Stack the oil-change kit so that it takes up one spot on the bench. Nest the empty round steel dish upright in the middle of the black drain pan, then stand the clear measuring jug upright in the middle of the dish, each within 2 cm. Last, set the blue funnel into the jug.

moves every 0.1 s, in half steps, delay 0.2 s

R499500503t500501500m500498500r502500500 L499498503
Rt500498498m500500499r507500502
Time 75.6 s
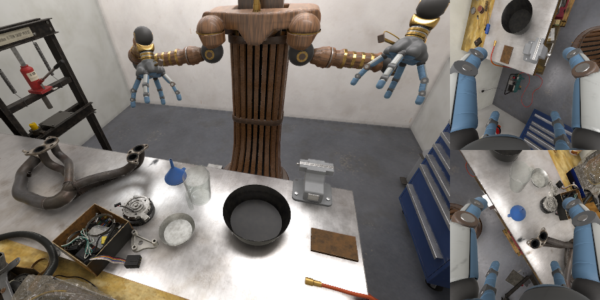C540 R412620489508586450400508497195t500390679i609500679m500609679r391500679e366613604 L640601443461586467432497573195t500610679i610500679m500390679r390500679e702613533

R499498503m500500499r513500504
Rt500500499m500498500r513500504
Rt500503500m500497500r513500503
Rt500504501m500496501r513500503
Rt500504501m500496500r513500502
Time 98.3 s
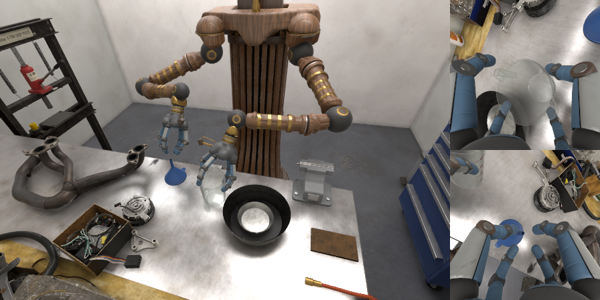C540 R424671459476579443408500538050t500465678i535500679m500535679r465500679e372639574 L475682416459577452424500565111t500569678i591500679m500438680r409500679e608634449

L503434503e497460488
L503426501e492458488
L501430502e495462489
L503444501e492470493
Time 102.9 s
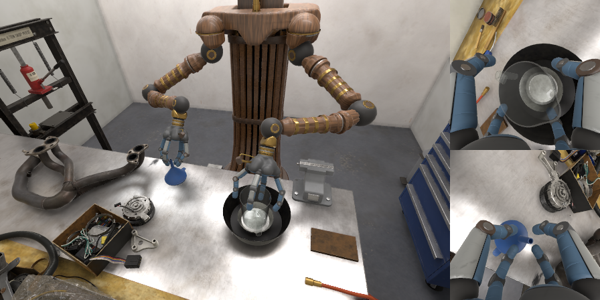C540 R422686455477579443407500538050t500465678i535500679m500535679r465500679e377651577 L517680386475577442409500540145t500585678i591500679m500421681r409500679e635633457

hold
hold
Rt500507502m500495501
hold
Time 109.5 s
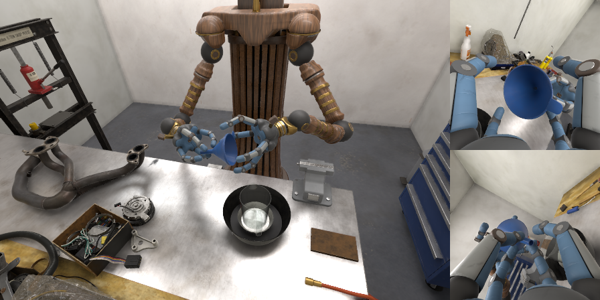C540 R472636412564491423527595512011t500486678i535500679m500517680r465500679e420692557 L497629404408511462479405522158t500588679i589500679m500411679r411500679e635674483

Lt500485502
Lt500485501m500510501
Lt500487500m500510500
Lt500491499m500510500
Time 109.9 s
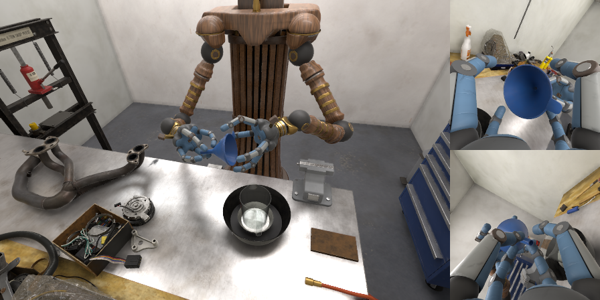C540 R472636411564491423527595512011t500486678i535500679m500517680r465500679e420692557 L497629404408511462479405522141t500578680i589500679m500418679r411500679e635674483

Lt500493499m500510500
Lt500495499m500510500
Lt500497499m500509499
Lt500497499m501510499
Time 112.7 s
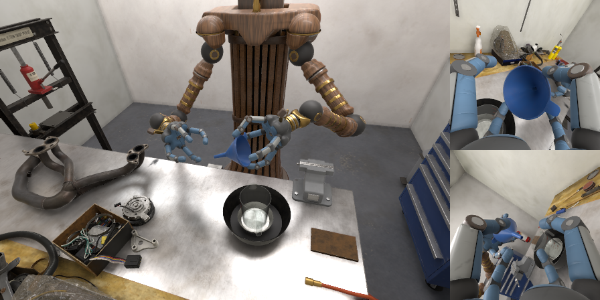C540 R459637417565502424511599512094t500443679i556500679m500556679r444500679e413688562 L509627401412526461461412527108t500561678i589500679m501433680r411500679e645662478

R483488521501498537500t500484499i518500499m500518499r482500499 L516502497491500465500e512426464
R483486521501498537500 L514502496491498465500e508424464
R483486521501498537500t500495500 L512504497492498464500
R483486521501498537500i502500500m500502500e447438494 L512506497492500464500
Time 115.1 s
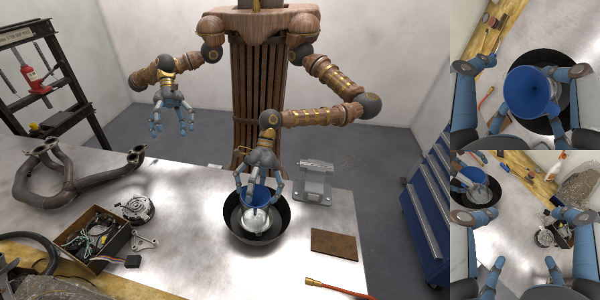C540 R438629439507571430404525515150t500415679i585500679m500585679r416500679e371624559 L517671387476577441409502540108t500561678i589500679m501434680r411500679e635623454

hold
hold
R503498501 L503500501
hold
hold
L503498503
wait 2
Lt500512500m500490500
Lt500515500
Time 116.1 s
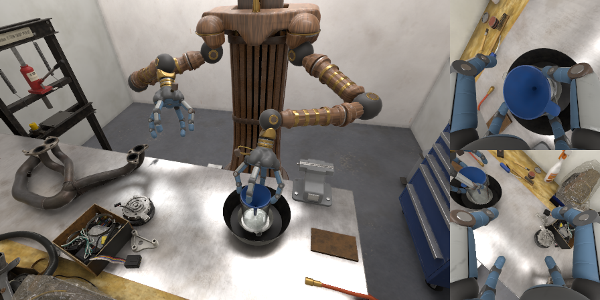C540 R438629438507571430404525515150t500415679i585500679m500585679r416500679e371624558 L517671387475577441409502540108t500561678i589500679m501434680r411500679e636623454

Lt500515500m500490500
Lt500515499m500490500
Lt500509500m500490499
Lt500506501
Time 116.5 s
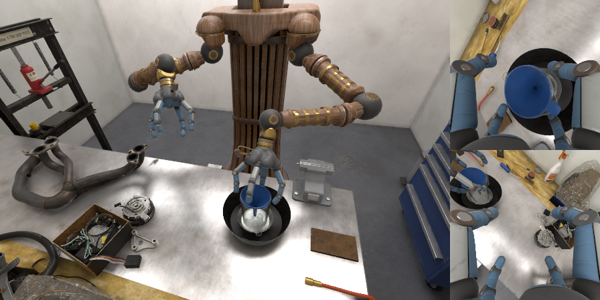C540 R438629438507571430404525515150t500415679i585500679m500585679r416500679e371624558 L517671387475577441409502540134t500577678i589500679m500424680r411500679e636623454

hold
Lt500500501
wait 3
L505486511t500505500i501500500m500495500r499500500
L510470522t500511500i507500500m500489500r493500500e506482499
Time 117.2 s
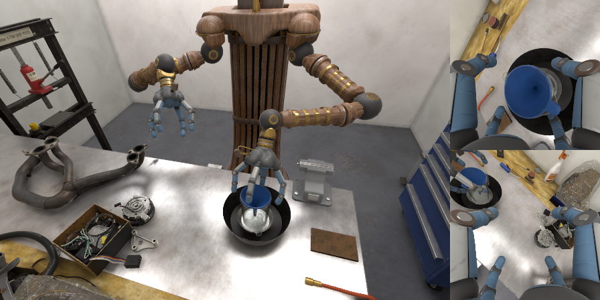C540 R438629438507571430404525515150t500415679i585500679m500585679r416500679e371624558 L517671387475577441409502540150t500585679i589500679m500415679r411500679e635623454

R503498503 L516450535t500512500i511500500m500486500r489500500e513472500
L516434541t500510500e516468501
L514424535e508464498
L511414524e499452494
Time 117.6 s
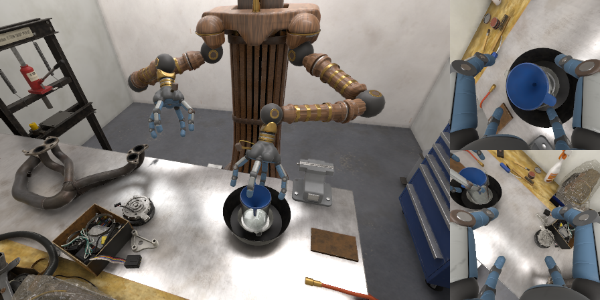C540 R438629438507571430404525515150t500415679i585500679m500585679r416500679e371624558 L519665391475577441409502540171t500595679i595500679m500405679r405500679e638619455

L505414515e498448492
L503420507e497454493
L502438505e490464493
L502458505
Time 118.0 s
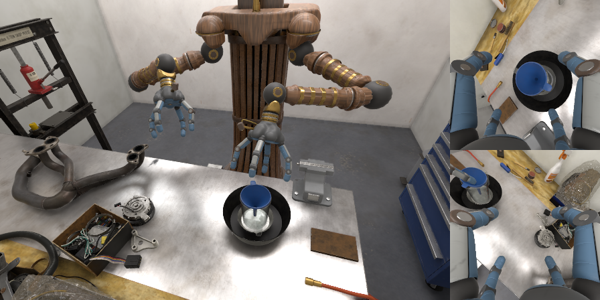C540 R438629438507571430404525515150t500415679i585500679m500585679r416500679e371624558 L521648397475577441409502540181t500600679i599500679m500400679r401500679e640609454

L502478504
hold
L503498501
hold
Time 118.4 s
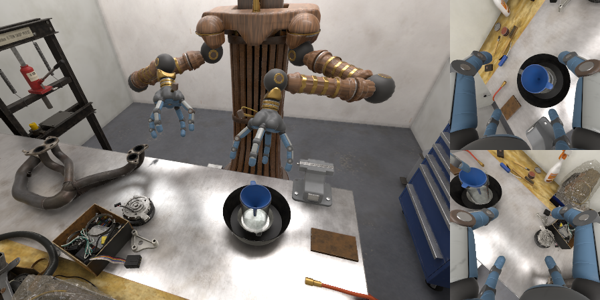C540 R438629438507571430404525515150t500415679i585500679m500585679r416500679e371624558 L521638398475577441409502540181t500600679i599500679m500400679r401500679e640604454

hold
hold
hold
hold
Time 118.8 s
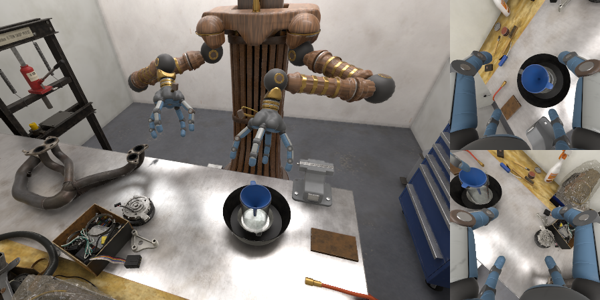C540 R438629438507571430404525515150t500415679i585500679m500585679r416500679e371624558 L521638397475577441409502540181t500600679i599500679m500400679r401500679e640604454

hold
hold
hold
hold
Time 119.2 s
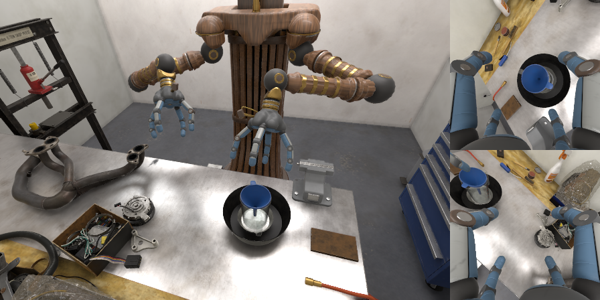C540 R438629438507571430404525515150t500415679i585500679m500585679r416500679e371624558 L521638397475577441409502540181t500600679i599500679m500400679r401500679e640604454

done
